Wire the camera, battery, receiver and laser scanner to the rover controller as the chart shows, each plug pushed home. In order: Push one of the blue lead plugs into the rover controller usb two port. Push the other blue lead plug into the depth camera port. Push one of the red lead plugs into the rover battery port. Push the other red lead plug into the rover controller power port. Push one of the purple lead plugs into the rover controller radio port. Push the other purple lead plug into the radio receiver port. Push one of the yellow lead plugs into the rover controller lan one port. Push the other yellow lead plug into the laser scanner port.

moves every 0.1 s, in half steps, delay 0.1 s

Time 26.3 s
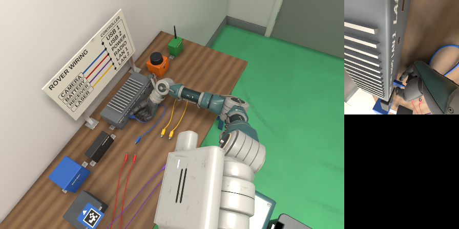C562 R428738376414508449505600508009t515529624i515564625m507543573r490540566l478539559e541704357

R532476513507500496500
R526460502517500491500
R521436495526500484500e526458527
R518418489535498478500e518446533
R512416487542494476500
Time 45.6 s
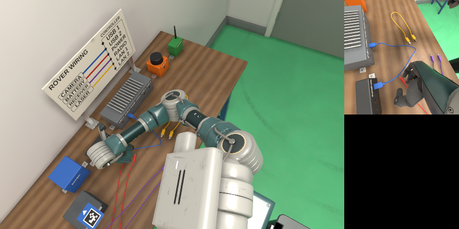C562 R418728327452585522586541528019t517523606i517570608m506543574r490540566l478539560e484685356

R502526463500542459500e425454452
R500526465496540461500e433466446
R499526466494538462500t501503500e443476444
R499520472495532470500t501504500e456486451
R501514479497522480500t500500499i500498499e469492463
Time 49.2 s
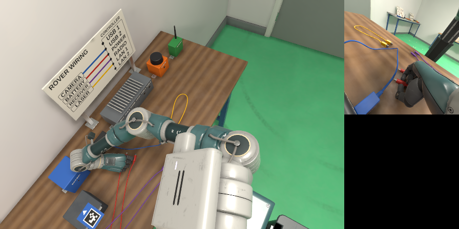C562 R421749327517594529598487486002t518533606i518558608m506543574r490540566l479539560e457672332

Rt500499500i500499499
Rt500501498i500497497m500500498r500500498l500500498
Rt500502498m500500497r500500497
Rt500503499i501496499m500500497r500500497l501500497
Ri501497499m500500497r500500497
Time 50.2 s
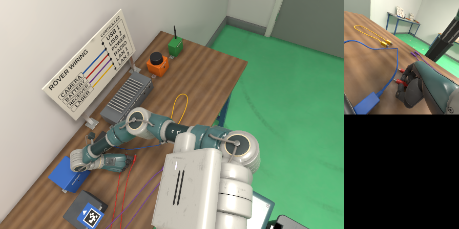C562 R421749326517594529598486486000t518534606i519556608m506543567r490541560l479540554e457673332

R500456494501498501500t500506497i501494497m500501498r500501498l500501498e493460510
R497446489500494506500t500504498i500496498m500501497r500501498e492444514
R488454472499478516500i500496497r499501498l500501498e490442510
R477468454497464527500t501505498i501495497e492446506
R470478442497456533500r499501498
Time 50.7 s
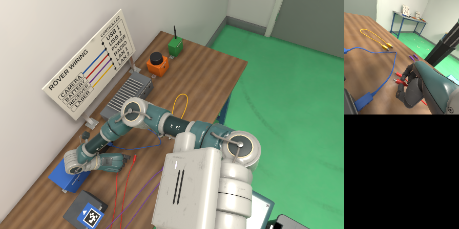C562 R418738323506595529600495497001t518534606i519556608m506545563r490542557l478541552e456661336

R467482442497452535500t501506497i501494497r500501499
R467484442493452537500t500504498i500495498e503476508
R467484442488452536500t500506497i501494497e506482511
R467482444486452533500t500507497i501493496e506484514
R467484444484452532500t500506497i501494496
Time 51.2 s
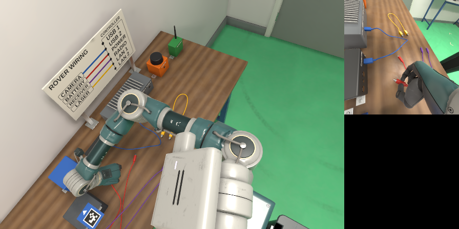C562 R407733307464592516588528539001t518535606i519556608m506545563r490543556l478542551e456652338

R467488447481452532500t501504498i501495497
R466492452478452532500t500505498
R471512470478454529500
R476530491477458525500t500506497i501493496
R485536505481466518500t501508496i501492495
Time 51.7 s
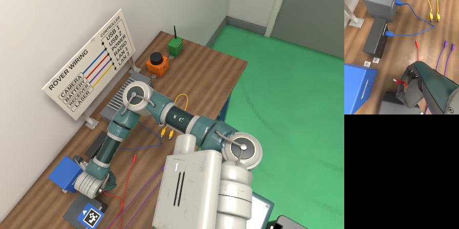C562 R398733294441578478553558562001t518534606i519556608m506545563r490543556l478542551e460650344

R490532507486476512500t501509495i502491495
R494518503492488506500t501510495i502490494
R499506501497496503500t500506497i501494496
Rt500504498i501495497m500500499
hold
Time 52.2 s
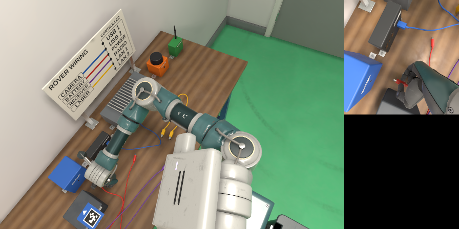C562 R396738295440571462539567563001t518535606i519556608m506545563r490543556l478542551e465655350

hold
R482500505
R462500511499500499500
R452500513
R452500510
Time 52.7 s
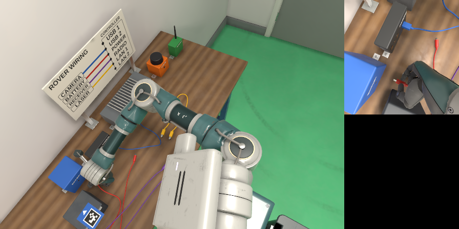C562 R392738297440571462539567563001t518535606i519556608m506545562r490543556l478542551e465656349

R459500494
R467500477500500500500
R478498480
R488498489
R491500497
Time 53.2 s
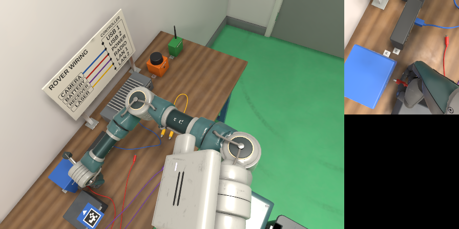C562 R381739295441571462540567563001t518535606i519556608m506545562r490543556l478542551e460658343

R493500502
R496500502
hold
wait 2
R499498499
R496496502
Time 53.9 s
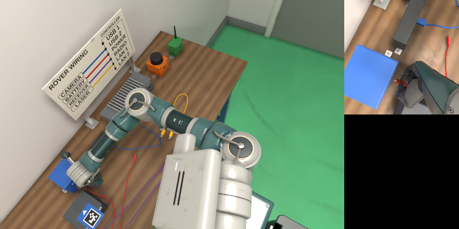C562 R380739295441571461539567563001t518535606i519556608m506545562r490543556l478542551e459658343

R494496503
R493498504
R492500503
R492500503
R492498503t501505497m500500501
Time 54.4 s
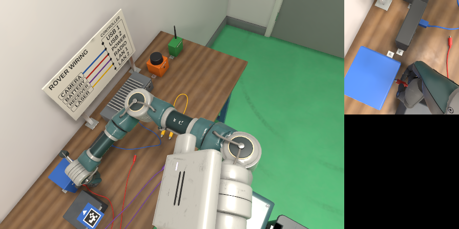C562 R378738296441571461540567563001t517535606i519556608m506545562r490543556l478542551e459658342

R494498503t502507497i501493496
Rt502508496i502491495
Rt502509495i502490494
Rt503512493i503487492
R496498502t503518489i504482487
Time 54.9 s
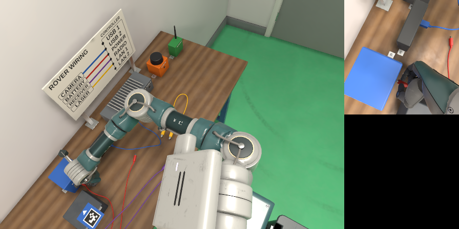C562 R377738297441571461540567563001t517535606i518556608m506545563r490543556l478542551e459658342

R494498503t503519489i504481487
R493498504t503521488i504480486
R489498506
hold
hold
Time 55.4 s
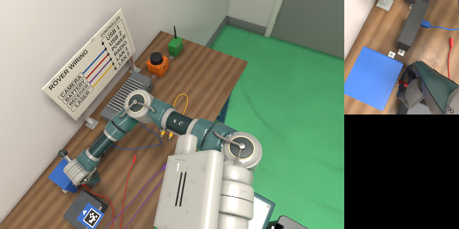C562 R377738297441571461540567563000t516536606i519556608m506545563r490543556l478542551e459659341

hold
R500498500t504516490i503482488
R507498496t504514492i503484490
R512500493t504512493i503486491
R518500489t503510495i502489493m500500499
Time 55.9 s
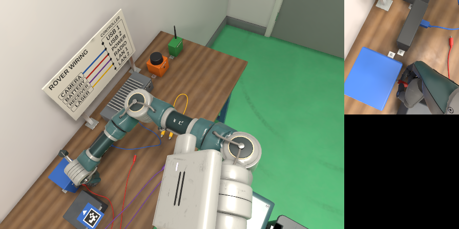C562 R378738297441571462540567563000t518536606i519556608m506545563r490543556l478542551e459659342

R514498491t501505497i501493496r500501499
Rt501504498i501495497
hold
Rm500500501
Ri501495498r500499501
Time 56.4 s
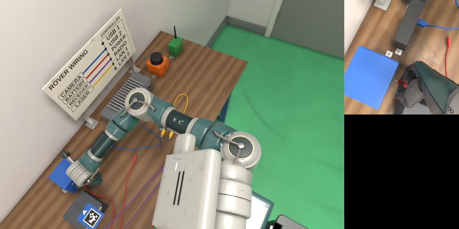C562 R380738296441571462540567563001t519535606i519556608m506545562r490544556l478542551e459658343

hold
Rt500504499m500500501
R500498497499496499500
R500498497499492499500
R500500500500492497500
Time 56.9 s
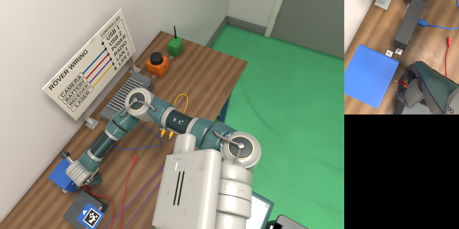C562 R379738295442571460539567563001t518534607i519556609m506545564r490543556l478542551e459658343

R499500499500494497500
R499498499
hold
hold
Rt501504498r500500501l500499501
R500500500
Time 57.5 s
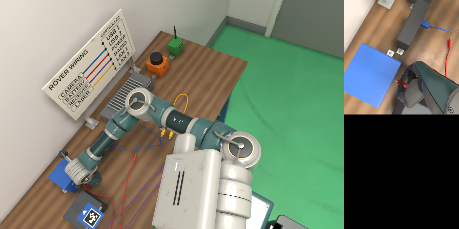C562 R379738296444572458537567564001t518534607i519556609m506545564r490542556l478542551e460658343

R499500501
R496500504
R494498503
R493498502
R494498500
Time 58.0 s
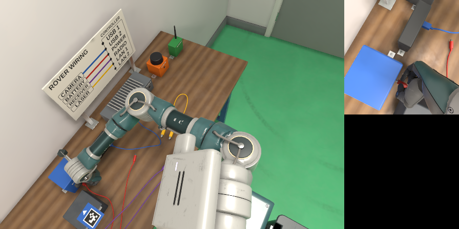C562 R378738297444572458537567564001t518534607i519556609m506545564r490542557l478541552e460658343

R494500503
R490500505t501505498i501495497l501501500
Rt501506497i501494496r500500499
R496498502t501507497i501493496l500501499
Rt501508496i501492495m500500499
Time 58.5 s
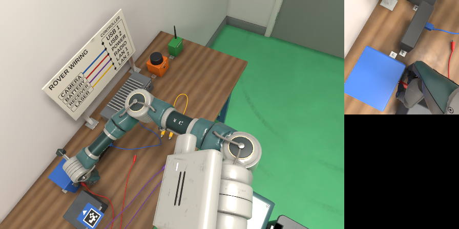C562 R377738298445572458537567564001t518534606i519556609m506545564r490542557l479542552e459659342

Rt502509496i502491495r499501499
hold
hold
hold
R507498496
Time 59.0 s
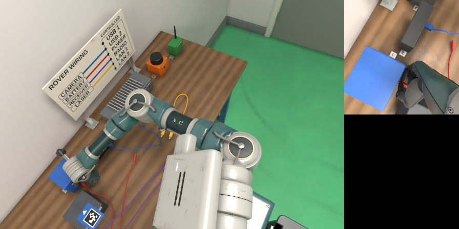C562 R377738298445572458537567564001t518535606i519556609m506545563r489543556l478542551e459659342

R514498491
R514498491t501507496i501492495
Rt500505498i500494497
Rt500504498i500495497
R501500496m500500501
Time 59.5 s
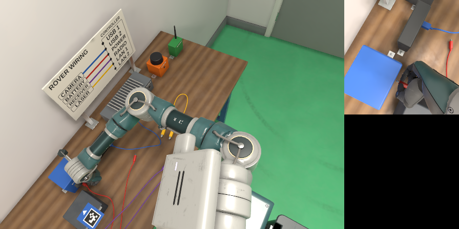C562 R379738297444572458537567564001t519534606i518556609m506545563r489543556l478542551e460658343

Rr500499501l501499501
R499498499
R497496500
hold
R500498497
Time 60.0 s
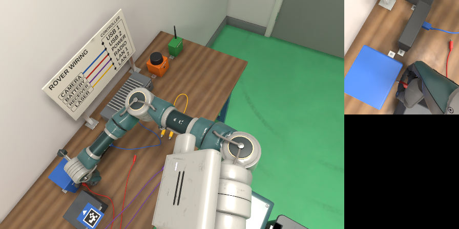C562 R378738297444572458537567564001t518534606i518556609m506545563r490542557l478541552e460658343

hold
hold
R497498500
R496498502
R494500503
R493500504
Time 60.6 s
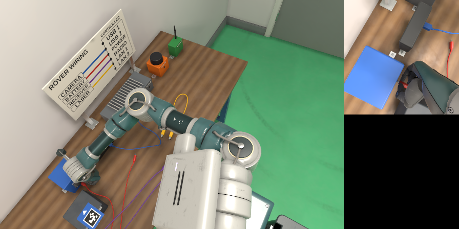C562 R377738297444572458537567564001t518534606i518556609m506545563r490542557l478541552e459658342

R490498505
R490498505m500500501
R493498504500500503500t501505498i501494496
Rt501506497i501493495m500500499r500501499l500501499
Rt502507497i502492495
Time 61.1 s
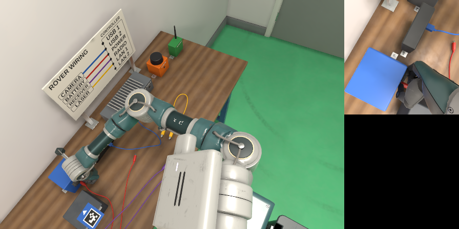C562 R376738298444571457537567564001t518534606i518556609m506545564r490542557l478541552e459659342

R497498500t502508497i502491495
Rt502511495i503489493
R493498502t502517490i503483488m500500501l501499501
R490498505t503521487i501480484l501500500
R480494509i499481486
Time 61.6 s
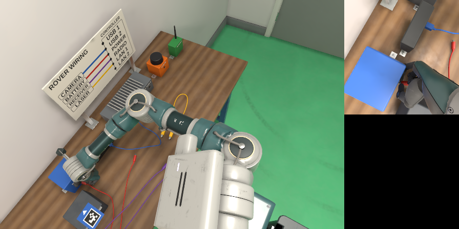C562 R376738298444571458537568564000t517535606i522556608m506545563r490543556l478541551e459659342

R487500505i502479485m500500499
Ri504479484
hold
hold
R503498497
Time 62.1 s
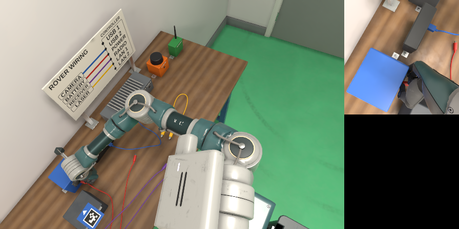C562 R375738299444571457537567564000t514536605i519556609m506545563r490543556l478542551e459659341

R514498491
R522500488
R528498488t504516491i503482487r500500499l500500499
R533498503t504511495i503486491m500501499r500501498
R535498519501500499500t503508496i502488492e519490526
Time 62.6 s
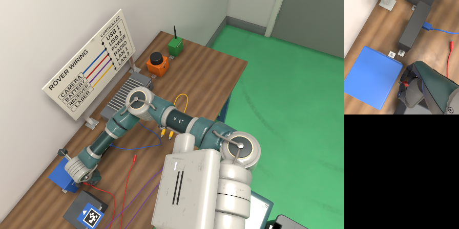C562 R379738297444571458537567564000t515536606i519556609m506545563r490543556l478542551e460658344

R535502527505502494500e516486521
R533504526512504493500m500499500r500500501e507486510
R533508514525510485500e484484482
R533512506539514476500
R531514502546518472500t502510495i503487491m500500501l500500501
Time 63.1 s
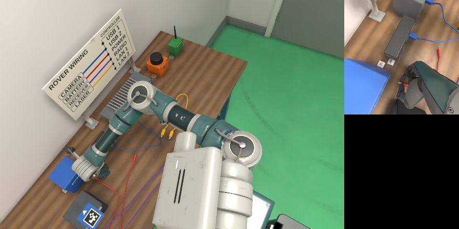C562 R389739304448580470545555570000t516535606i519555609m506545562r490544556l478542550e462655347

R527518501546518472500t501512494i503486490
R518524501544516470500t502515492i504484488e458540417
R511528500543514469500t502517491i504482486e467566415
R506526497535512475500t502518490i504480485e476566420
R503520494525508482500t503520488i505479483e487554435
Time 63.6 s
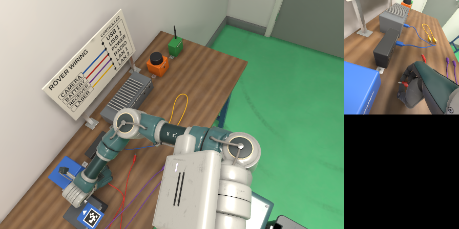C562 R394746306470595512564510576000t515535606i519555609m506545563r490544556l478542551e451660327

R501512496512504490500t503518489i504480484
Rt502515492i503483487m500500499r500500499
Rt502511495i503486490l500500499
R503498500501500501500t501508496i502489492
Rl501500500
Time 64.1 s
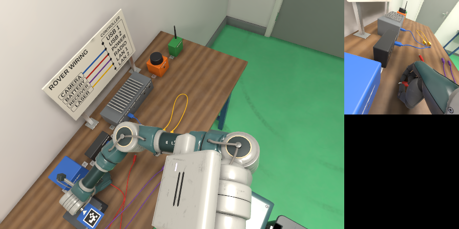C562 R395748306477595520567500575000t514535606i519555609m506545562r490544555l478542550e449667318

Ri503488492
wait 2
R501504499
R501510499t501506498i502491494e503518497
R501508499t500502499i501497498
Rt500499500i500501500
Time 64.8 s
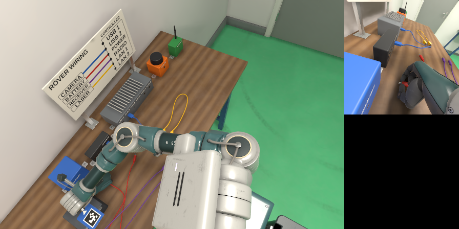C562 R395749306477595521567500575000t514535606i519555609m506545562r490544555l478542550e450669318

Rt500498500i500501500
Rt500498500i499502500
Rt500497500i499502500
Rt500494501i499507500m500499502r500499501l500499501
Rt501490501i498513499m500499506r500497503l501497503
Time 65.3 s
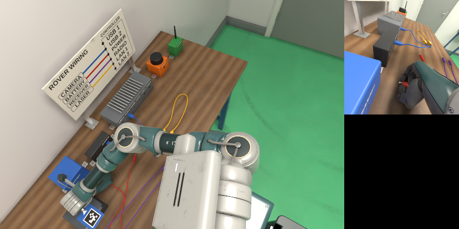C562 R395749306477595521567500575004t514532606i518558608m506545562r490544555l478542550e450669318

Rt502493501i498513499r500499505l500499504
Rt503495500m500500506r500497505l500499503
Rt503497500i500499500m500500506r500499506l501499505
Rt502500500i500498500m500500506r500499506l501499505
Rt500504499i500497499m500500503r500500503
